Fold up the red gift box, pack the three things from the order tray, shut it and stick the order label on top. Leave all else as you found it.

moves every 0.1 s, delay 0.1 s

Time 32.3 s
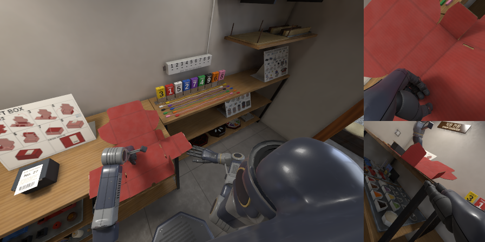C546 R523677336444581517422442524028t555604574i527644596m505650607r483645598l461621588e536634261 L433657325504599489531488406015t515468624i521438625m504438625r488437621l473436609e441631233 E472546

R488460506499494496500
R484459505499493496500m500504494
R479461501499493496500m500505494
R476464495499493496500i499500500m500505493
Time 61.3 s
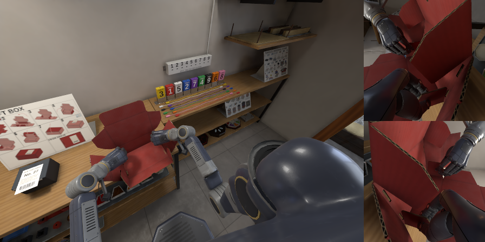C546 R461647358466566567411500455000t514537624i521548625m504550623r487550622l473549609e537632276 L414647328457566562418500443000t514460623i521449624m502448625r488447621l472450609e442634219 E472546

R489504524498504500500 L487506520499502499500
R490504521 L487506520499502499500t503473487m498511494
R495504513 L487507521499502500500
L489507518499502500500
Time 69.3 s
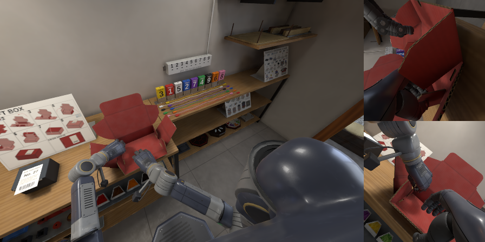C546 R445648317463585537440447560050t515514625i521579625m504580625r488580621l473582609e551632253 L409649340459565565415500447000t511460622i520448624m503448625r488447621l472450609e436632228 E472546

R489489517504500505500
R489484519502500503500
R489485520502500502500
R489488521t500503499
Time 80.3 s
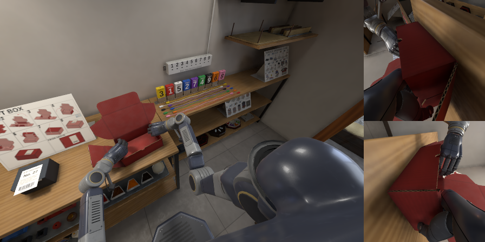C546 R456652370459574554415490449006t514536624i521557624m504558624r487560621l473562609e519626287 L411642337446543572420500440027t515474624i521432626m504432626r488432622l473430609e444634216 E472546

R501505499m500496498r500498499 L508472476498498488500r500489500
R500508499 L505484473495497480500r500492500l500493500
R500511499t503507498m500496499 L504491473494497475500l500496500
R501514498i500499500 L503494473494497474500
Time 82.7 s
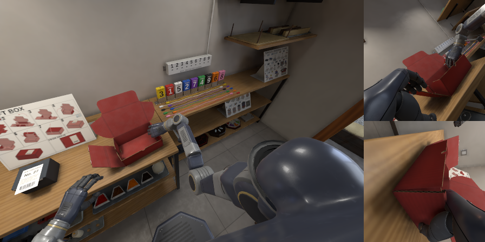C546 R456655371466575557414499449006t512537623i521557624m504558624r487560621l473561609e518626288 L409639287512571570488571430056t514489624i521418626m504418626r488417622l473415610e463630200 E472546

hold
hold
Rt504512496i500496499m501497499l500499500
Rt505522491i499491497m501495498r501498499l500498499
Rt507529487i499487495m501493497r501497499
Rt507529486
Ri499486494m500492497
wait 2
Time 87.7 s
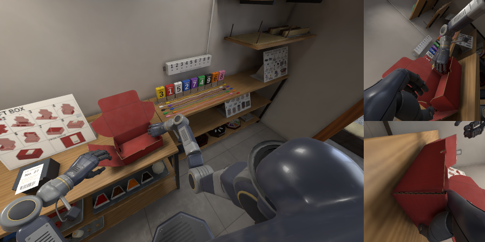C546 R455656372461575553414490450006t511535624i520555624m504557625r488559621l472560609e518626290 L414625311502587549451544425026t516471623i521432624m504430624r488431621l472428610e438633225 E472546

L484509548499514529500t501483495i500512498m501507499
L484511547500514529500t500499500i500501500m500501500
L484513546500513528500t499509502i500494501
L487520539500511524500t499514504i500491502
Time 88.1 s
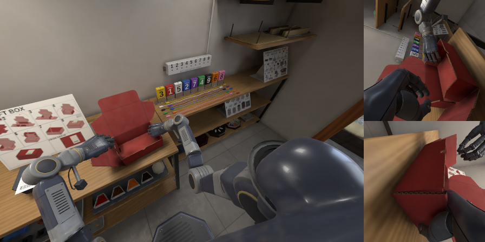C546 R455656372461576553414490450006t511535624i520555624m504557625r488559621l472560609e518626290 L407628331476583551423515438013t516464621i521438624m504434624r488431622l472429610e428628239 E472546

L491528530500508518500m500498501
L497535518500504509500
L501537509t500496500i500504500m500503500r500505500l500504500
L502528503500501500500t500495500i500505500m500505500r500506500l500505500
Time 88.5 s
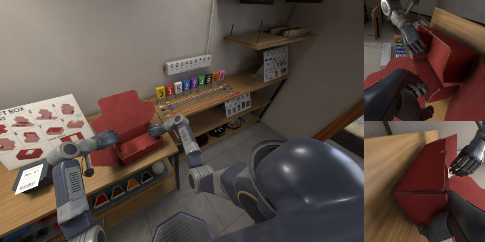C546 R455656372461576552414490450006t511535624i520555624m504557625r488559621l472560609e518626290 L404639342463576553416498446028t515475624i521432625m504432625r488431622l472429610e428628240 E472546

L501515502t500495500i500505500m500505500r500506500l500505500
L500509502500500500500t500496500i500505500m500505500r500506500l500506500
L499506503t500497500i500505500m500505500r500506500l500506500
L499503503500499500500t500497500i500506500m500505500r500506500l500506500
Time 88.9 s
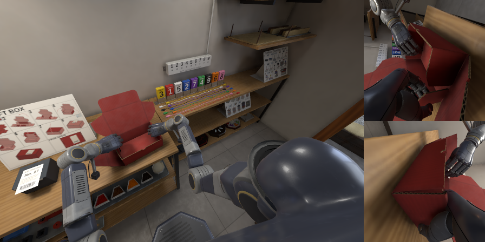C546 R455656372461576552414490450006t511535624i520555624m504557625r488559621l472560609e518626290 L405644342464576554416497446016t515469624i521438626m504438625r488439622l472436610e429628239 E472546

L500502503t500496500i500506500m500505500r500506500l500506500
L500502503500499500500t500496500i500506500m500505500r500506500l500506500
Lt500496500i500506500m500505500r500500499l500506499
L499502503499499500500t500496500i500505500m500505500r500499499
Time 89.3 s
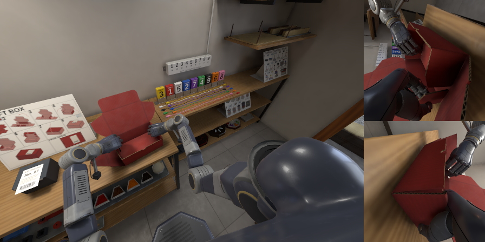C546 R455656372461576552414490450006t511535624i520555624m504557625r488559621l472560609e518625290 L405645342463576554416498445005t515464624i521445626m504444625r487445623l472444610e429628238 E472546

L499502503500498500500t500496500m500505500
L500503502501498500500t500499500i500503499m500501499l500502500
L501505501502499501500t501488496i499509497m500504498r500502499l501505500
L501506501503500502500t503475489i499514494m501507496r501503499
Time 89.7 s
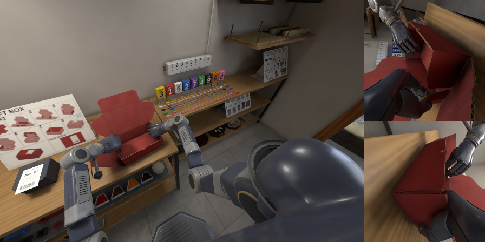C546 R455656372461576552414490450006t511535624i520555624m504557625r488559621l472560609e518626290 L405645342461575554417498444001t515463625i521448626m504446626r487444622l472447609e431629237 E472546

L502506501503500501500t504467483i498519491m501510495r501504499
L502506501503500501500l500501500
L502505500503500501500i497520491m500510495
L501504501i497521490r500503499
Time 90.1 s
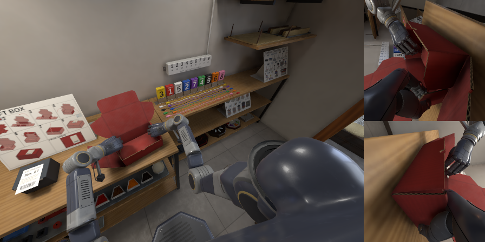C546 R455656372461576553414490450006t511535624i520555624m504557625r488559621l472560609e518626290 L406646342459571558418499443000t515460624i522449626m504447625r488446621l473451609e433630234 E472546

Lt504470485
hold
L499502502500500501500
hold
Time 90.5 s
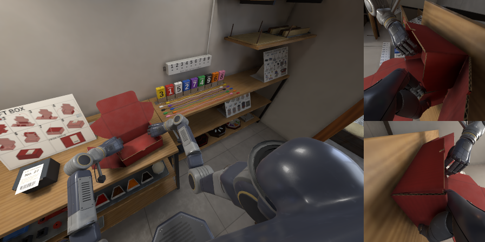C546 R454656372461576553414491450006t511535624i520555624m504557625r488559621l472560609e518626290 L406646341459570558418499443000t515460624i521449626m503448625r488447621l472451609e433631233 E472546

hold
R500525499 L499502503
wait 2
L499504503
L499506503
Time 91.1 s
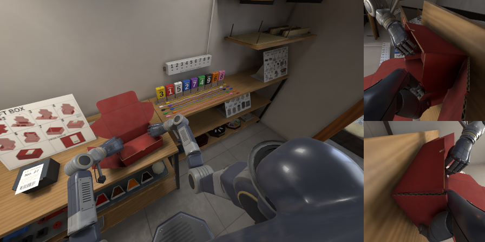C546 R454656372461576553414490450006t511535624i520555624m504557625r488559621l472560609e518626290 L406646341459570559418499443000t515460624i521449626m503448625r488447621l472451609e433631233 E472546

L500507502
L500507502
hold
hold
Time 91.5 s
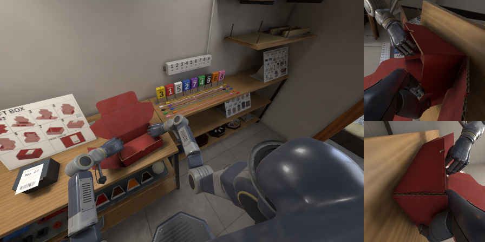C546 R454656372461576553414491450006t511535624i520555624m504557625r488559621l472560609e518626290 L406647341459569559418499443000t515460624i521449626m503448625r488447621l472451609e433631233 E472546

hold
Lt504476489i498516493m501507496
L499505503t501492497i500506498m501503499r500501500
L499504503t500501500i498499500m500499500r500499500l500499500
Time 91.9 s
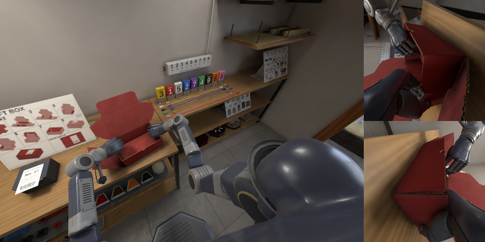C546 R454656372461576553414491450006t511535624i520555624m504557625r488559621l472560609e518626290 L406647341459569559418499443000t516462624i526450626m503449625r488448621l472451609e433631233 E472546

L500502502t499501499i495497500m500497500r500497500l500497500
L500496502t500502500i499495501m499496500r500496500l500496500
L503481499t500503500i499495500m500495500r500495500l499495500
L506466494500500499500t500505500i499491500m500494500r500494501l500491500
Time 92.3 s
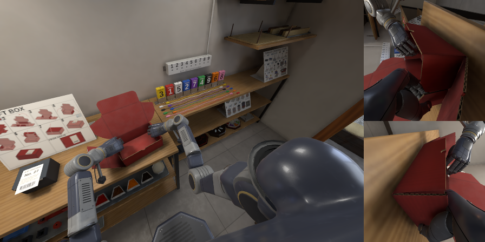C546 R454656372461576552414490450006t511535624i520555624m504557625r488559621l472560609e518626290 L407643340459570558418499443005t515465624i522444627m502444625r488444621l472447609e433631233 E472546

L508462486500498495500t500512500i499488499m501488500r500488501l500483500
L509467480499496490500t500519501i500484500m501486500r500484501l500482501
L508480474498494483500t500521500i500479499m501484500r500481500l500479501
L508492468498492477500t500513500m501485500r500488500l500486500
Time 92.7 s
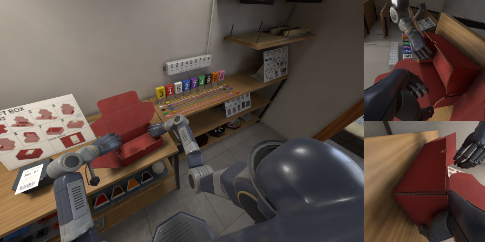C546 R454656372461576552414490450006t511535624i520555624m504557625r488559621l472560609e518625290 L411629331466576556421510439040t515482625i521427626m504429625r488427622l472426610e434631231 E472546

L507498465498491474500t500506500m500489500r500491500l501490499
L507499465499491474500i500497500l501494499
R501521499503497500500 L507499466499490474500
R502518500504496499500 L507500466498490474500m500499500
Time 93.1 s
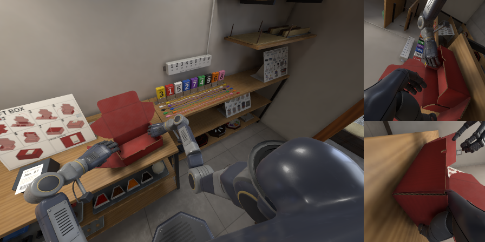C546 R455656372461576552414492449006t511535623i520555624m504557625r488559621l472560609e518625290 L415628314490585552440537429056t515489625i521417625m504418625r488418622l473415609e441633221 E472546

R501516500505496499500 L507500465498491474500
R500514499505497498500 L505502464500490475500
R500512499505498498500 L497512463504489479500
R500510499504499499500 L488523463509487484500
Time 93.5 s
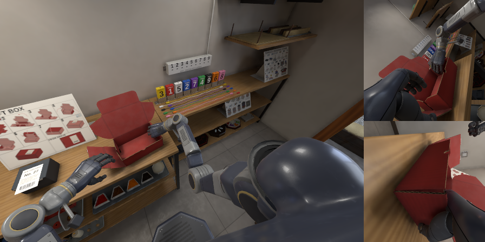C546 R455656371464576555415498447006t512536623i520556624m504558625r488559621l472560609e518625290 L418630297513584553468555422056t515488625i521417625m504418625r488418622l473415609e452633208 E472546

R501510499503499499500 L480532465514485489500
L477534470515485494500
Rt504510497i500497499m500498499 L484523482509491498500
L495508494
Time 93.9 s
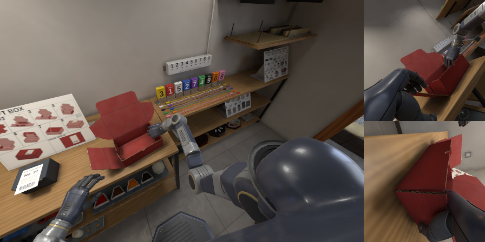C546 R455656371465575556415500447006t512536623i520557625m504558625r488559621l472560609e518625289 L409641286510570570489571430056t515488625i521417625m504418625r488418622l473415609e466629199 E472546

hold
L501500501499500500500
L498501502500501500500
L482505509501508500500
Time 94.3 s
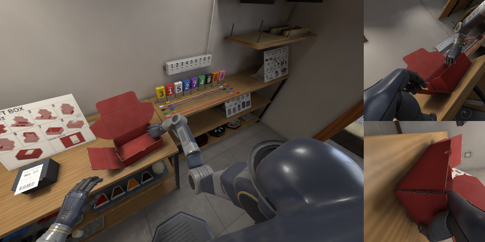C546 R455656371465575556415500447006t512536623i520557625m504558625r488559621l472560609e518625289 L409641286510570570489571430056t515488625i521417625m504418625r488418622l473415609e465630199 E472546

L465507517501514499500
L460504526502516499500
L466500533502515499500t500502500i500498500m500498500r500497500l500498500
L477496538502513500500
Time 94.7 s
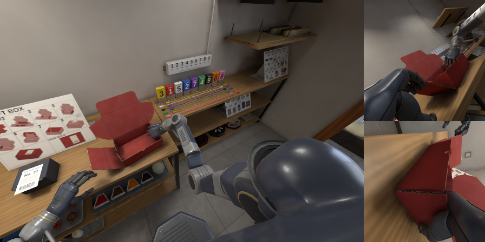C546 R455656371465575556415500447006t512536623i520557624m504558625r488559621l472560609e519626289 L395643296527568568475573437057t515489625i521417625m504417625r488417622l473414609e442633219 E472546

L488493539501511500500
L502491537500509500500
L513489534500507500500
L520489532500506500500
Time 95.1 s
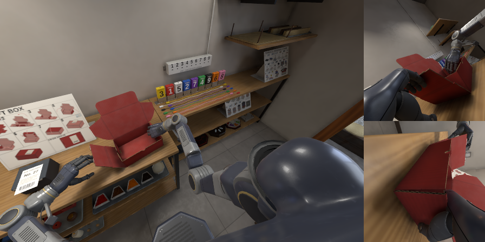C546 R455656371465575556416500446006t512537623i520557625m504558625r488559621l472560609e518626289 L395639312537567564467574442059t515490625i521416625m504416625r488415622l473413609e430630230 E472546

L523489531500505500500
L525491530501504500500
L526493528503504500500t500499500i500501500r500502500l500502500
L525499527507503499500t500494500i500503500m500501500
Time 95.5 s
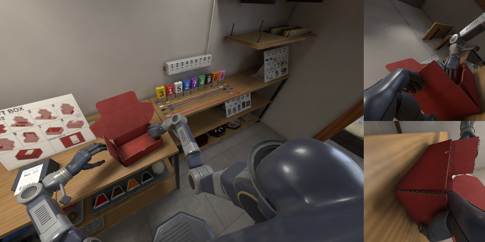C546 R455656371465575556416500446006t512537623i520557625m504558625r488559621l472560609e518625289 L405635325542566563463575446059t515490625i521416625m504416625r488415622l473413609e430629234 E472546

L522504525509501499500t500499500i500501500r500501500l500501500
L516506521501502505500t500501500i500498500
L512506517490503513500
L510506515485504518500
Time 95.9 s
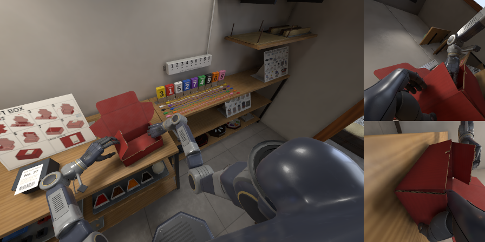C546 R455656371465575556416500446006t512536623i520557624m504558625r488559621l472560609e518625289 L412637334539569561455572448057t515489625i521418625m504417625r488416622l473414609e430628237 E472546

Rt503510497 L509508513484504521500
L506510512484503523500
L505511510485503524500r500502500l500502500
L504511506488502523500t501494500i500504500m500502500
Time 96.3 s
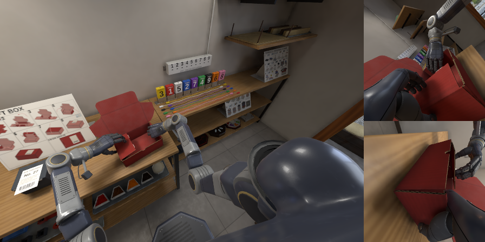C546 R455656371465575556415500447006t512537623i520557625m504558625r488559621l472560609e518625289 L414643338511591539431536437058t515490625i521416625m504417625r488417622l473416609e427626242 E472546

L503510504491501520500t501486499i500508500m500504500r500503500l500503500
L502509503492501517500t502474496i500514499m500507499
L501509502493501516500t501480496i500511499m500505499r500504500l500504500
L501509502495501514500t501481496i500512498m500506499r500506500l500505500
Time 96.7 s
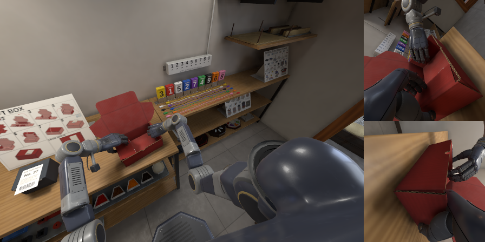C546 R455656371465575556415500447006t512536624i520557624m504558625r488559621l472560609e518625289 L413646339490595530424512436042t516480624i521423625m504423624r488420622l473418609e427625244 E472546

L502509503497501513500t501482496i500512498m500506499r500509500l500508500
L502510503497501512500t501483497m500506500
L502510502497501511500t501481496i500510499m500505500r500505500l500505500
L502509501497501510500t501479495i500508499m500504500r500504500l500504500
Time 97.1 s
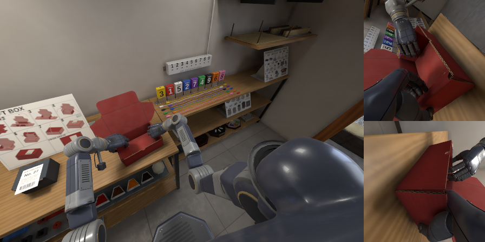C546 R455656372465575556415500447006t512536624i520556624m504558625r488559621l472560609e518625289 L412649339472593525423494436030t515475623i521432624m504429624r488429622l473426609e427625245 E472546

L502509501498502509500t502478494i500508499m500504499r500504500l500504500
L501509501499502508500t503477493i499508498m500505499r500504500l500504500
L501508501499502507500t503477493i499508498m500505499r500503500l500504500
L501507500499501505500t503478493i500508498r500503500
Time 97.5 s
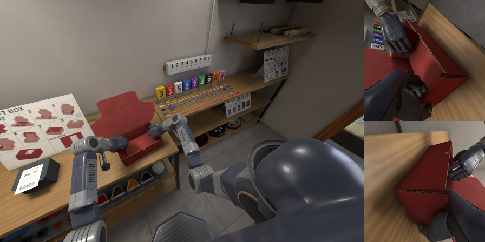C546 R455656372465575556415500447006t512536624i520556624m504557625r488558621l472560609e518625289 L411650339460588524424483438020t514470622i520436623m504435623r488433622l472431609e428625244 E472546

L500508500500501504500t504476492i500510498m500503500r500503500l500503500
L499509500500501504500t504475491i500512497m500503500
L497509499499501504500t504473490i500513497m500504499r500502500l500502500
L494510498500501504500t504472489i500514496r500502500l500502500
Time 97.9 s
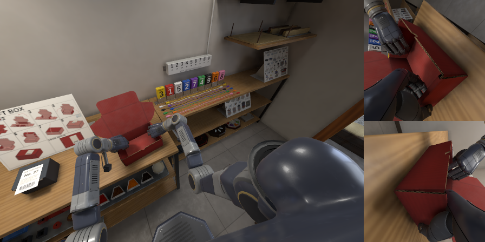C546 R455656372465575556415500447006t512536624i520556624m504557625r488558621l472560609e518625290 L411650339455585526424479438019t515470623i521435624m504437623r488436622l472434609e428626243 E472546

L491510496501501504500t504471488m501505498
L490510497501500503500
L492510498500499500500
L492510498502499496500
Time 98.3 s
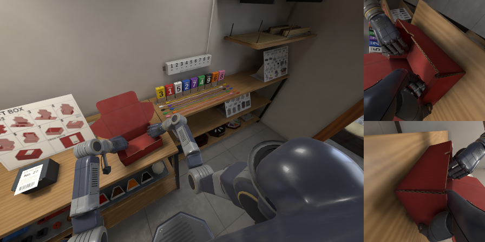C546 R454656372465575556415500447006t512536624i520556624m504557625r488558621l472560609e517625289 L409650338454583530424480439018t516467623i522434624m504436624r488438622l472436609e428627241 E472546

L492509498505499493500
L492508497507499491500
L492507498507499490500
L493506498507499489500t504476491i498518495r500504498
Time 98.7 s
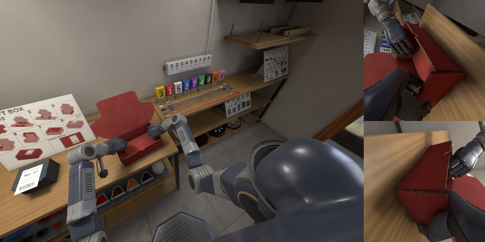C546 R455656372465575556415500447006t512536624i520556624m504557625r488558621l472560609e518625289 L409650338465585539422497438016t515464621i522433625m505434624r488437622l472436609e429628237 E472546

L493505498508499489500
L494504499509499490500t505479491m500509497r500507497
L494503500508499490500
L495503500505499493500
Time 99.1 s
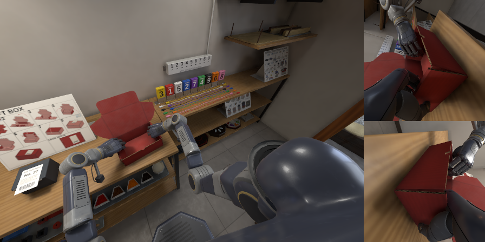C546 R455656372466575556415501447006t512536624i520556624m504557625r488558621l472560609e518625289 L409650337480584549423517439011t513462621i520437625m505435624r487435622l472435609e430630234 E472546

Ll500502500
hold
Lt506482493i500512496l500504499
hold
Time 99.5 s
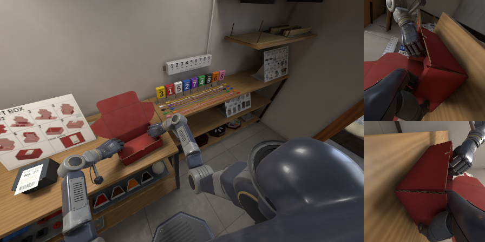C546 R455656371466575556415501447006t512536624i520556624m504557625r488558621l472560609e518625289 L409650337480584550423518439009t514461621i520439624m505437624r487436622l472435609e431630233 E472546

hold
L499512500504497509500t504489496i500507497m500504498r501504499l500502500
L500520500505496518500t500498500i500501500m500501500r500501500l500501500
L501515500499498516500t500501500i500498500m500498500r500498500l500498500
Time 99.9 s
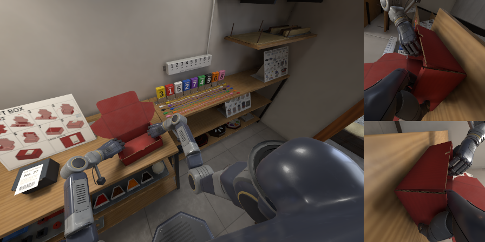C546 R455656372466575556415501447006t512536624i520556624m504557625r488558621l472560609e518625289 L408652338467578553422510438010t513462621i521438624m504437624r487436622l472436609e434631230 E472546

L500506500491499510500t500502500i499498500m500497500r500497500l500496500
Rm500499500 L499498501488499507500m500498500
L499497501487499507500t502503502m500499501r500504500l500502500
L500498501488499507500t503495500i500505499m500502500
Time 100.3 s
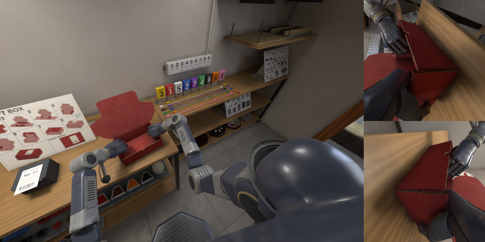C546 R455656371466575556415501447006t512536624i520556624m504558625r488558621l472560609e518626289 L408653337456580541423489437016t514465621i520434625m504434624r487434622l472433609e432630234 E472546

L500499501489499507500t503489498i500508499m500503500r500504500
L500499501493499505500t502486496i500510498m500504499
Lt502485495i500512497m500504499
Rt502511497 L499500499499500500500t502483492i500514495m500505498
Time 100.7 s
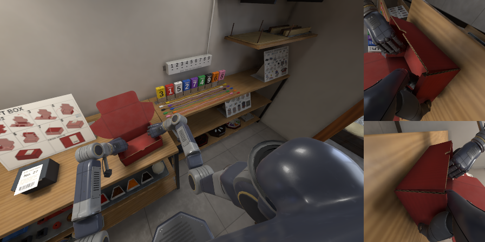C546 R455656371465575556415500447006t512536624i520556624m504558625r488558621l472560609e518626288 L409652337450580532425477438012t516462622i521434625m504436624r487438622l472436609e431628238 E472546

L499500499500500499500t502480491i500516495m500505498
L499499500504500496500t501484493i500514496
Rt503511497 L500499500507500492500t501488496i499510498m500503500r500502500l500502500
L500498499509500489500t501486494i499510497
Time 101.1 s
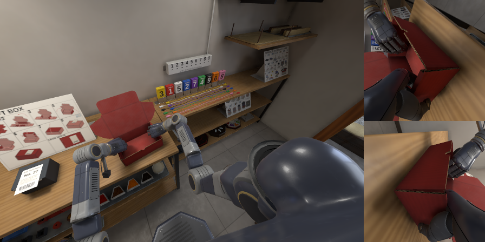C546 R455656371465575556415500447006t512536624i520556624m504558625r488558621l472560609e518625289 L408652337455582536423485437006t516459621i521439624m504438624r487438622l472436609e431629236 E472546

L499498499509500489500t501487495i499509497
L499498499509500490500t501485494i500509497r501505498l500501500
L499498499509500490500t502483492i500511496m500505498r501506498l501502500
L499497499509500489500t503479490i499512495m500506497
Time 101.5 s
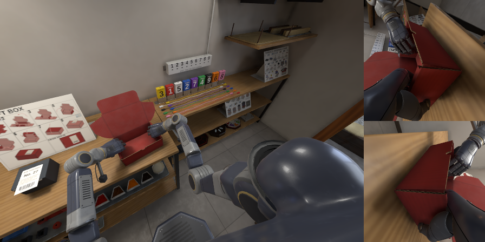C546 R455656371465575556415500447006t512536624i520557624m504558625r488558621l472560609e518625289 L408651337470583548422509437005t515459622i521441624m504438624r488437623l472435610e432630232 E472546

L498498500509500490500t504478489r500507497
L498499500506499494500i499510496l500505499
hold
L499498500501499499500i500509497r501508497
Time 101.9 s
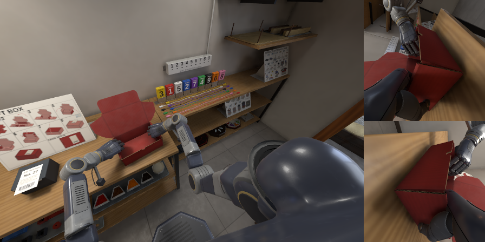C546 R455656371465575556415500447006t512537624i520557625m504558625r488558621l472560609e518625289 L408651337476582553423518438004t514459621i521442624m504438624r487436623l473433610e433631231 E472546

Lt505478490
hold
hold
L499500500502498500500
L500502500502498502500l499507499
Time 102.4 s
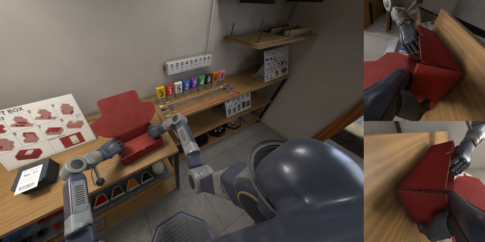C546 R455656371465575556415500447006t512537624i520557625m504558625r488558621l472560609e518625289 L408651337476582553423517438004t514459621i521442624m504438624r487436623l473433610e433631231 E472546

L500504500503498505500
L501506500505498508500
L501508500505498508500l500508498
L501509500504498507500
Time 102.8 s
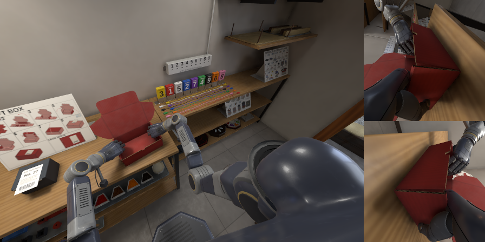C546 R455656371465575556415501447006t512536624i520556624m504558625r488558621l472560609e518626289 L408653337467576556423512438004t514459621i521441624m504439624r487437622l471435610e435632228 E472546

L501511500502499504500t505479490
L500515500l502506499
L500517500l502505499
L500520500499499500500t505478489i499511495r501506498l502504499
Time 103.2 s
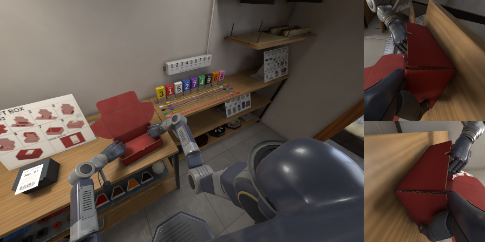C546 R455656372465575556415501447006t512536624i520557624m504558625r488558621l472560609e518625290 L408654338464573558423511438004t513459621i521442624m504439624r487437622l471435610e436632227 E472546

L500521500
L500523500
Rm501498499 L500524500
L500525500
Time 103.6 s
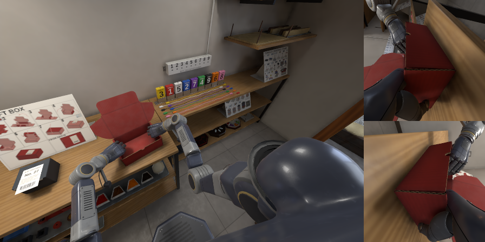C546 R455656372465575556415501447006t512536624i520557624m504558625r488558621l472560609e517625290 L408654338463573557423511437004t512459621i520442623m504439623r488437622l470435609e436632227 E472546

hold
Rm500498499
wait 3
E509500
E532500
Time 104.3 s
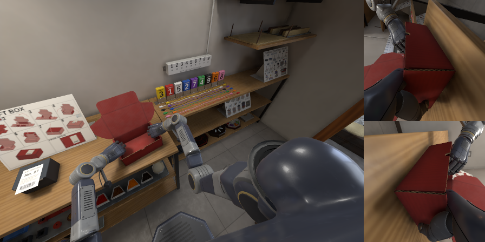C546 R455656372466575556415501447006t512536624i520557625m504558625r488558621l472560609e517625290 L408654338463573557423511437004t512459621i520442623m504439623r488437622l470435609e436632227 E472546

E564500
Rt503511496 E592500
E603500
E592500
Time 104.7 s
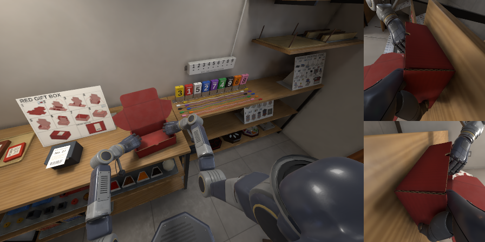C546 R496656378482575564404501473006t512536624i520557625m504558625r488558621l472560609e534625282 L442654359481573565409511460004t512459621i520442623m504439623r488437622l470435609e438632244 E488546

E562500
hold
hold
hold
